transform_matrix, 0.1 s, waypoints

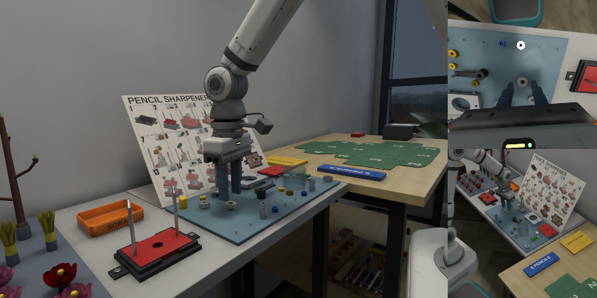R 491 16 50, 1 0 -100, 0 100 0, 37. Camera 184 458 245, 57 -80 -19, -82 -58 -5
matrix: -1.000 0.000 0.007 0.491 0.000 1.000 0.000 0.016 -0.007 0.000 -1.000 0.050; gripper: 0.037

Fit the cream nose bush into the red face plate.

matrix: -1.000 0.000 0.007 0.491 0.000 1.000 0.000 0.016 -0.007 0.000 -1.000 0.035
